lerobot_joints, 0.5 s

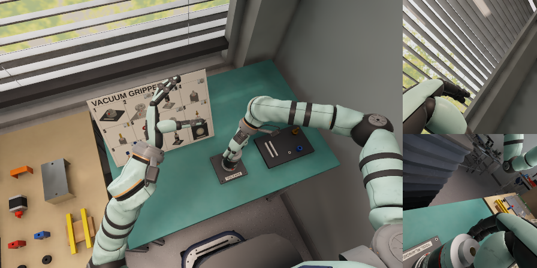R joints 69 51 -78 88 139 -71 -55, 432 -122 150, -1 -1 -100, -37 93 -1, 49, tips 13 7 105, 18 69 105, 4 69 105. L joints 38 25 -11 129 49 -49 107, 446 45 540, 15 -98 12, -93 -18 -31, 81, tips 13 10 103, 18 -89 104, 3 -89 105. Torso joints 377. Base. Camera 182 134 953, 40 -19 -90, -35 -93 4
{"right_j1.pos": 68.5, "right_j2.pos": 50.8, "right_j3.pos": -78.3, "right_j4.pos": 87.6, "right_j5.pos": 138.6, "right_j6.pos": -71.4, "right_j7.pos": -54.9, "right_grip.pos": 61, "right_thumb_x.pos": 13.3, "right_thumb_y.pos": 6.9, "right_thumb_z.pos": 104.6, "right_index_x.pos": 17.9, "right_index_y.pos": 68.5, "right_index_z.pos": 105.4, "right_middle_x.pos": 3.5, "right_middle_y.pos": 69.3, "right_middle_z.pos": 105.0, "left_j1.pos": 37.6, "left_j2.pos": 24.9, "left_j3.pos": -10.5, "left_j4.pos": 128.6, "left_j5.pos": 48.8, "left_j6.pos": -48.6, "left_j7.pos": 106.7, "left_grip.pos": 100, "left_thumb_x.pos": 12.7, "left_thumb_y.pos": 10.3, "left_thumb_z.pos": 103.3, "left_index_x.pos": 17.8, "left_index_y.pos": -89.0, "left_index_z.pos": 104.3, "left_middle_x.pos": 3.4, "left_middle_y.pos": -89.5, "left_middle_z.pos": 105.3, "t1.pos": 376.8, "forward.pos": 0.0, "left.pos": 0.0, "turn_left.pos": 0.0}

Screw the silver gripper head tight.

{"right_j1.pos": 72.0, "right_j2.pos": 61.4, "right_j3.pos": -89.3, "right_j4.pos": 110.6, "right_j5.pos": 80.5, "right_j6.pos": -36.3, "right_j7.pos": 23.3, "right_grip.pos": 43, "right_thumb_x.pos": 12.9, "right_thumb_y.pos": 19.4, "right_thumb_z.pos": 103.8, "right_index_x.pos": 17.1, "right_index_y.pos": 58.5, "right_index_z.pos": 104.5, "right_middle_x.pos": 3.7, "right_middle_y.pos": 63.1, "right_middle_z.pos": 104.1, "left_j1.pos": 37.8, "left_j2.pos": 24.7, "left_j3.pos": -10.6, "left_j4.pos": 128.4, "left_j5.pos": 48.7, "left_j6.pos": -48.7, "left_j7.pos": 106.7, "left_grip.pos": 100, "left_thumb_x.pos": 12.7, "left_thumb_y.pos": 10.2, "left_thumb_z.pos": 103.3, "left_index_x.pos": 17.8, "left_index_y.pos": -89.0, "left_index_z.pos": 104.3, "left_middle_x.pos": 3.4, "left_middle_y.pos": -89.4, "left_middle_z.pos": 105.3, "t1.pos": 376.7, "forward.pos": 0.0, "left.pos": 0.0, "turn_left.pos": 0.0}
